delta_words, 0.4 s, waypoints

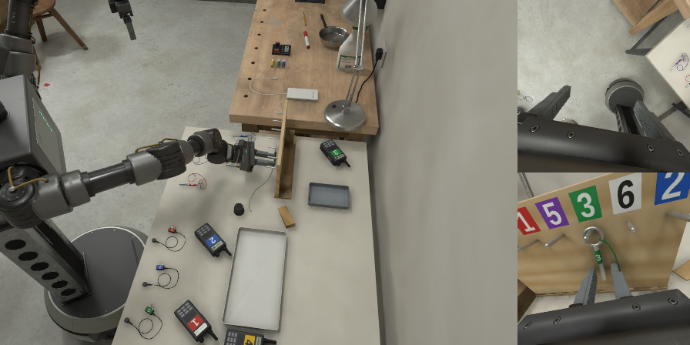R 48 1087 903, 97 25 2, 2 0 -100, 26. L -497 797 1317, 0 100 0, 40 0 -92, 110. Base. Camera 1173, 0 79 61, 100 0 0

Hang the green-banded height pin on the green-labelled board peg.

R left 39 up 8 near 6 tipleft 2 open 8
